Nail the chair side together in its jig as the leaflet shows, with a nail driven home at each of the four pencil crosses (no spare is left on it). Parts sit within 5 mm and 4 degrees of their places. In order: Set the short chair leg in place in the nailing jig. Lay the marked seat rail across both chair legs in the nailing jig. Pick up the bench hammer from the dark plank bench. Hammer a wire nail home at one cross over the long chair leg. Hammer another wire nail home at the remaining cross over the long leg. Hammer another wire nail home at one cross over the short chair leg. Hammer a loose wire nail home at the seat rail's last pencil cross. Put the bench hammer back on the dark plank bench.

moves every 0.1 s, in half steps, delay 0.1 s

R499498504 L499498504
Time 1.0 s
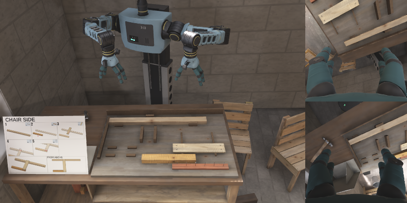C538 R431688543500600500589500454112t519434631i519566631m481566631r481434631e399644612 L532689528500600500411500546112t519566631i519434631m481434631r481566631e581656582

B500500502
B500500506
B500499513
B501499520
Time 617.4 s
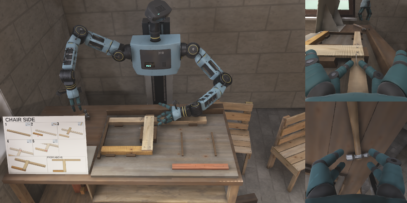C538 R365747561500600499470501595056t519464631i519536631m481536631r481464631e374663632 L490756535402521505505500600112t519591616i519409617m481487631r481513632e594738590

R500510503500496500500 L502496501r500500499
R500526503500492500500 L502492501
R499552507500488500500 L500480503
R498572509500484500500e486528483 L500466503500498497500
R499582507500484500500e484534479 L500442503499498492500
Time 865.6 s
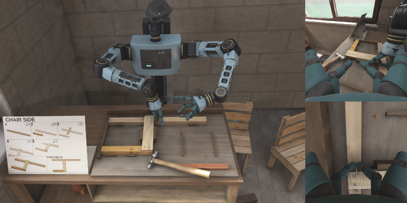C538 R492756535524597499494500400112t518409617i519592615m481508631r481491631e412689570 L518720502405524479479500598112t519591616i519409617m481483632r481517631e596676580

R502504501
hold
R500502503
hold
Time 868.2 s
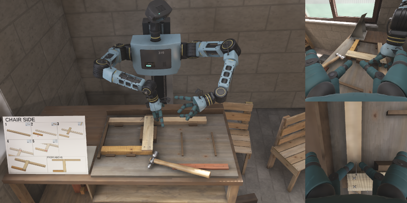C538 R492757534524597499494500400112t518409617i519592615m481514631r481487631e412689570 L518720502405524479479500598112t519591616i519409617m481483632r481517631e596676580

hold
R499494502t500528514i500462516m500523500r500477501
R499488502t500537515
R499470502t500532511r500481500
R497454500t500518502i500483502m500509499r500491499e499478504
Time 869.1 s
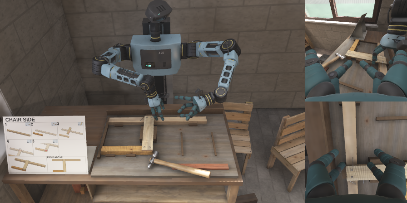C538 R491746530527596497490500400076t518455631i519547631m481536631r481464631e411685571 L518720502405524479479500598112t519591616i519409617m481483632r481517631e596676580

R461466395494524482500t500503500i500495500m500494499r500506499
R460468390494526482500t500510499i500483499m500481497r500518497
R459470388494526482500t500503500i500496500m500497500r500503500e512514495
R460470392494526482500t500502500m500505501r500495501e523510491
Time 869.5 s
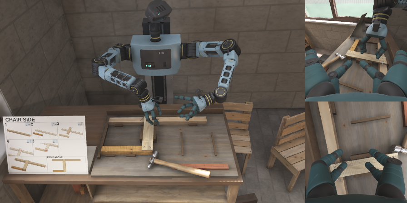C538 R484739509537592490474500403051t518466631i519533631m481525630r481474630e411688570 L518720502405524479478500598112t519591616i519409617m481483632r481517631e596676580

R467474409493522484500r500490501
R475480431495516488500
R486488461497510492500
R492496485
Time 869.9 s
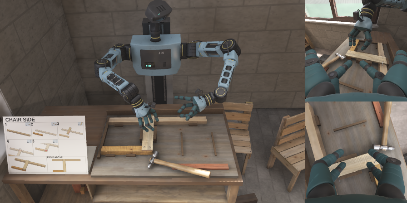C538 R480735495543589484464501407055t518465631i519535631m481535631r481465631e415690569 L518720502405524479478500598112t519591616i519409617m481483632r481517631e596676580

hold
hold
hold
R497498503
R496498502
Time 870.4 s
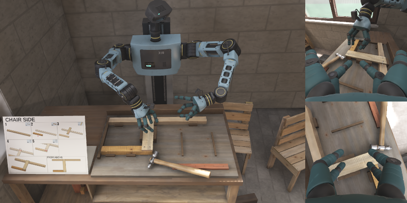C538 R479735494544588483463500407055t518464631i519535631m481535631r481464631e415690569 L518720502405524479479500598112t519591616i519409617m481483632r481517631e596676580

B500500502
R493498502 B500500503
R492498503500502500500 B500500503
R489498504 B499500504
R487498502 B499500505
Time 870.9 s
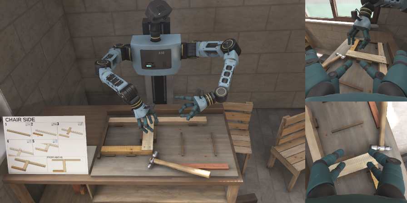C538 R480735494544588483464500407055t518464631i519535631m481535631r481464631e415690569 L519720502405524479478500598112t519591616i519409617m481483632r481517631e596676580

R486498504500502500500 B499499505
R485500503500504500500 B500499506
R482500503 B500500507
R479500503500504500500 B499500508
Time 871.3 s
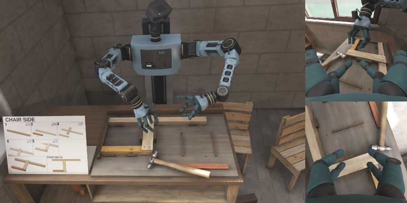C538 R480735494544588483464500407055t518464631i519535631m481535631r481464631e414690568 L521720503406524477476500597112t519591616i519409617m481483632r481517631e597676583

R479498503500504500500 B499499508
R478498505500504500500 B499499509
R473498503498504499500 B499500510
R472500502500506500500 B499500511
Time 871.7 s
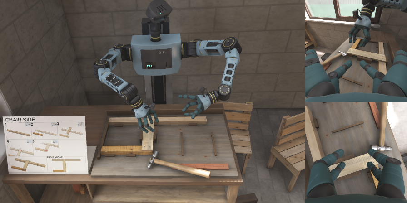C538 R480735494544588483464500407055t518464631i519535631m481535631r481464631e413690567 L524720504406524475474500597112t519591616i519409617m481483632r481517631e598676586

R472498502500506500500 B499499511
R469498502500506500500 B499499512
R466498503500506500500 B499499513
R466498503500506500500e481496507 B499499513
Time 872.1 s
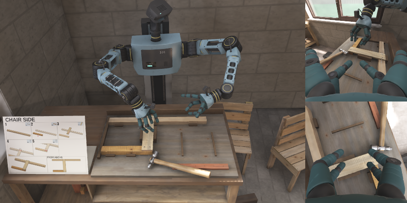C538 R480735494544588483464500407055t518464631i519535631m481535631r481464631e411690566 L530720506407524471470500595112t519591616i519409617m481483632r481517631e601676591

R466500503500506500500e479494509 B499499514
R463500503500508500500 B498499515
R462500504500508500500 B498499515
R461498503500508500500 B498499515
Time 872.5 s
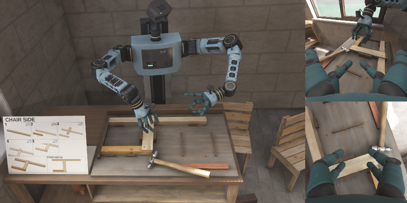C538 R480735494544588483464500407055t518464631i519535631m481535631r481464631e410689565 L535720508409524467466500594112t519591616i519409617m481483632r481517631e602676595

R458498503500508500500 B499499516
R456500502500508500500 B499499518
R456498502500508500500 B498499518
R456498502500508500500 B498499518
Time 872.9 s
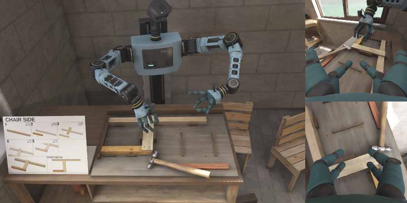C538 R480735494544588483464500407055t518464631i519535631m481535631r481464631e408689564 L541720511410524463462500592112t519591616i519409617m481483632r481517631e604676601

R454498505500508500500 B498499519
R452498504500508500500 B498499519
R451500502500510500500 B498499520
R449498501500510500500e471494515 B499499520
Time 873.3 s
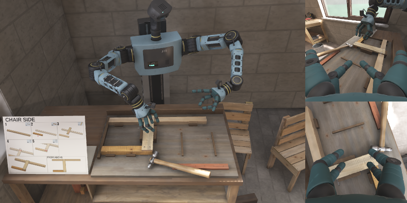C538 R481735494544588483464500407055t518464631i519535631m481535631r481464631e407689563 L549720515413524458457500590112t519591616i519409617m481483632r481517631e607676609

R448498503500510500500 B498499521
R448500503502510501500 B498499521
R446498504502510501500 B498498522
R445500503500510500500 B498498522
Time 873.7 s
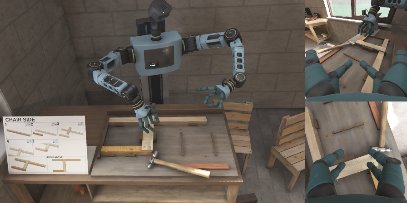C538 R481735494544588483464500407055t518464631i519535631m481535631r481464631e405689561 L558720520416524452450500587112t519591616i519409617m481483632r481517631e609676619

R443500502500510500500 B498499522
R443500502500512500500 B498499522
R445498503499512502500 B498499523
R444498504499512502500 B498498524
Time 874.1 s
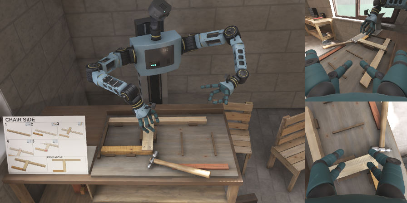C538 R481735494544588483464500407055t518464631i519535631m481535631r481464631e404690559 L566720526419524446444500583112t519591616i519409617m481483632r481517631e610676628

R442498503500510500500 B498498524
R441500502502510501500 B497499524
R441500502502512501500 B497499524
R441498505500512500500e465500523 B498498524
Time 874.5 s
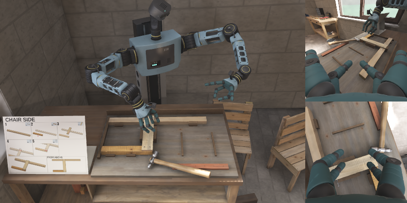C538 R481735494544588483465500406055t518464631i519535631m481535631r481464631e403690558 L573720532423524441439500579112t519591616i519409617m481483632r481517631e610676635

R439498503500512500500e465496525 B498498524
R436500501500512500500e466498524 B498499525
R438500502500512500500e468506522 B498499525
R441498505500512500500 B498498525
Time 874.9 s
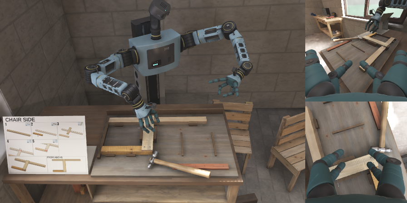C538 R481735494544588483465500406055t518464631i519535631m481535631r481464631e402690557 L580720539428524435433500575112t519591616i519409617m481483632r481517631e610676645

R439498503500512500500 B497498525
R438498502500512500500 B497499525
R436498504502512501500 B498499525
R439500503502512501500 B498498525
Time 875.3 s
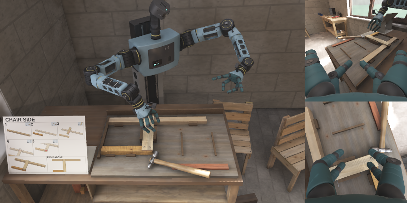C538 R482735494545588483465500406055t518464631i519535631m481535631r481464631e401692556 L588720547433524430428500569112t519591616i519409617m481483632r481517631e610676655

R439500500500512500500 B497498525
R436500501500512500500 B497499525
R436498504500512500500 B498499525
R439498503500512500500 B498498525
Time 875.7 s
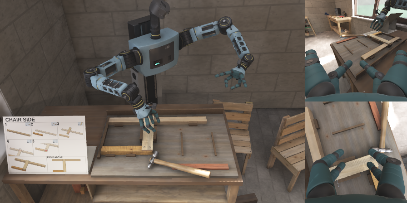C538 R482735494545588483465500406055t518464631i519535631m481535631r481464631e401694555 L595720556438524425423500564112t519591616i519409617m481483632r481517631e608676665

R441498502499512502500 B498498525
R438500502499512502500 B498499525
R439498503502512501500 B498499525
R441498505502512501500 B497498525
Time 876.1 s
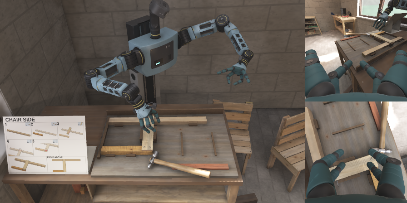C538 R482735494544588483465500406055t518464631i519535631m481535631r481464631e402697555 L601720565444524421418500557112t519591616i519409617m481483632r481517631e606676675

R441498502500512500500 B497498525
R438500502500512500500 B498499524
R441500502500512500500 B498499524
R443498502500510500500 B498498524
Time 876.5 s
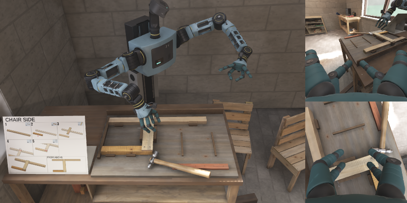C538 R482735494544588483465500406055t518464631i519535631m481535631r481464631e402699555 L607719576451524416414500550112t519591616i519409617m481483632r481517631e602676687

R445498503500510500500 B498498523
R442498503500510500500e478520529 B498499523
R443500502502512501500 B497499523
R445498503502512501500 B498499522
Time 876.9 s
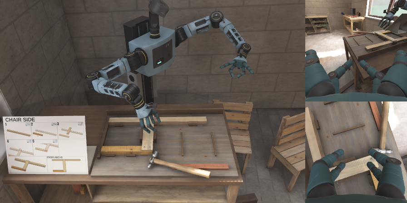C538 R483735494545588484465500406055t518464631i519535631m481535631r481464631e404703555 L611720585457524413410500544112t519591616i519409617m481483632r481517631e598676696

R445500503502510501500 B498499522
R446498501499510502500 B498499522
R448500503499510502500 B498498521
R448498503500510500500 B498498521
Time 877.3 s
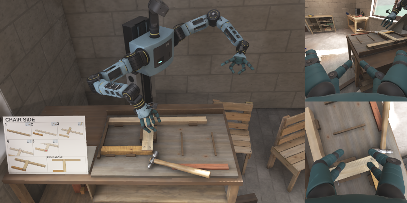C538 R483735494544588484466500406055t518464631i519535631m481535631r481464631e405705555 L615720595463524410407500538112t519591616i519409617m481483632r481517631e594676703

R449500501500510500500 B498499520
R452500501500510500500 B498499520
R453498502500510500500 B498499519
R453498502500510500500 B498499519
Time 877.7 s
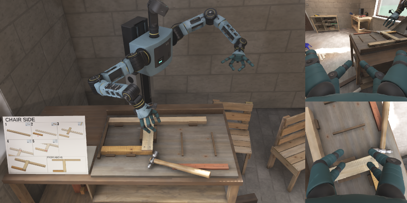C538 R483735494544588484465500406055t518464631i519535631m481535631r481464631e406707555 L617720602468524408406500533112t519591616i519409617m481483632r481517631e591676709

R453498502500508500500 B498499518
R455500501500508500500 B498499518
R456498502500508500500 B499499518
R459498502499508502500e489514519 B499499517
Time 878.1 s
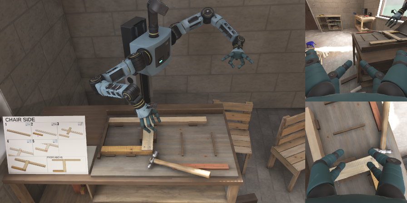C538 R483735494545588484466500406055t518464631i519535631m481535631r481464631e407708556 L619720610473524407404500527112t519591616i519409617m481483632r481517631e587676715

R461498503500508503500 B499499516
R462500502500508500500 B498499515
R462500502500508500500 B498499515
R462498502500508500500 B499499514
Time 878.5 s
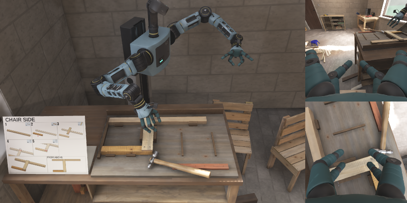C538 R483735494544588484466500406055t518464631i519535631m481535631r481464631e409711556 L620720617478524405403500522112t519591616i519409617m481483632r481517631e584676720

R465498501500506500500 B499499513
R469498500500506500500 B499499513
R470500501500506500500 B499499513
R469498502500506500500 B499499512
